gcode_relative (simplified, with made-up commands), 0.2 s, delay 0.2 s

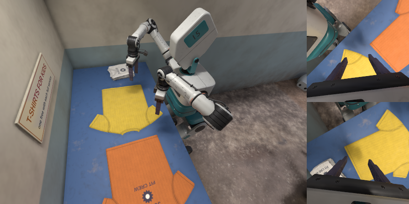R 374 -206 178, 0 0 -100, 59 80 0, 83. L 300 139 187, 0 0 -100, 60 80 0, 84. Base. Camera 564 619 858, -27 -60 -76, -94 33 8

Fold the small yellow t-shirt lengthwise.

T1 G91 G1 X-6.5 Y-6.1 Z-17.1 A-0.1 B0.0 C-7.6 S72.6
T2 G91 G1 X-4.8 Y-9.3 Z-18.1 A0.1 B0.2 C-7.5 S73.6
